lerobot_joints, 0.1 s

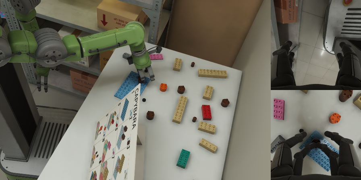R joints -31 -4 58 34 152 88 -107, 524 61 847, 24 10 -97, 39 -92 1, 48, tips 18 -32 147, 18 32 147, -18 6 145, -18 -6 145. L joints -20 -20 -4 30 154 16 -52, -26 261 485, -7 13 -99, 0 -99 -13, 126, tips 18 74 147, 18 -74 147, -18 -74 147, -18 74 147. Torso joints 782. Base. Camera 501 -785 1815, -1 61 -79, 99 9 6
{"right_j1.pos": -31.3, "right_j2.pos": -3.8, "right_j3.pos": 58.1, "right_j4.pos": 34.5, "right_j5.pos": 151.7, "right_j6.pos": 88.0, "right_j7.pos": -107.2, "right_grip.pos": 38, "right_thumb_x.pos": 18.4, "right_thumb_y.pos": -32.1, "right_thumb_z.pos": 146.7, "right_index_x.pos": 18.4, "right_index_y.pos": 31.8, "right_index_z.pos": 146.8, "right_middle_x.pos": -18.4, "right_middle_y.pos": 6.3, "right_middle_z.pos": 145.4, "right_ring_x.pos": -18.4, "right_ring_y.pos": -5.7, "right_ring_z.pos": 145.3, "left_j1.pos": -20.1, "left_j2.pos": -19.5, "left_j3.pos": -3.9, "left_j4.pos": 29.9, "left_j5.pos": 153.6, "left_j6.pos": 16.3, "left_j7.pos": -52.0, "left_grip.pos": 100, "left_thumb_x.pos": 18.4, "left_thumb_y.pos": 74.0, "left_thumb_z.pos": 146.6, "left_index_x.pos": 18.4, "left_index_y.pos": -74.1, "left_index_z.pos": 146.5, "left_middle_x.pos": -18.4, "left_middle_y.pos": -74.1, "left_middle_z.pos": 146.5, "left_ring_x.pos": -18.4, "left_ring_y.pos": 74.1, "left_ring_z.pos": 146.5, "t1.pos": 781.5, "forward.pos": 0.0, "left.pos": 0.0, "turn_left.pos": 0.0}

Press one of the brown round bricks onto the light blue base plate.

{"right_j1.pos": -31.4, "right_j2.pos": -5.4, "right_j3.pos": 60.2, "right_j4.pos": 35.6, "right_j5.pos": 150.8, "right_j6.pos": 90.0, "right_j7.pos": -107.9, "right_grip.pos": 40, "right_thumb_x.pos": 18.4, "right_thumb_y.pos": -33.6, "right_thumb_z.pos": 146.7, "right_index_x.pos": 18.4, "right_index_y.pos": 33.3, "right_index_z.pos": 146.8, "right_middle_x.pos": -18.4, "right_middle_y.pos": 8.3, "right_middle_z.pos": 145.4, "right_ring_x.pos": -18.4, "right_ring_y.pos": -6.9, "right_ring_z.pos": 145.8, "left_j1.pos": -20.0, "left_j2.pos": -20.1, "left_j3.pos": -3.5, "left_j4.pos": 30.4, "left_j5.pos": 153.8, "left_j6.pos": 16.6, "left_j7.pos": -52.5, "left_grip.pos": 100, "left_thumb_x.pos": 18.4, "left_thumb_y.pos": 74.0, "left_thumb_z.pos": 146.6, "left_index_x.pos": 18.4, "left_index_y.pos": -74.1, "left_index_z.pos": 146.5, "left_middle_x.pos": -18.4, "left_middle_y.pos": -74.1, "left_middle_z.pos": 146.5, "left_ring_x.pos": -18.4, "left_ring_y.pos": 74.1, "left_ring_z.pos": 146.5, "t1.pos": 781.0, "forward.pos": 0.1, "left.pos": 0.0, "turn_left.pos": 0.0}
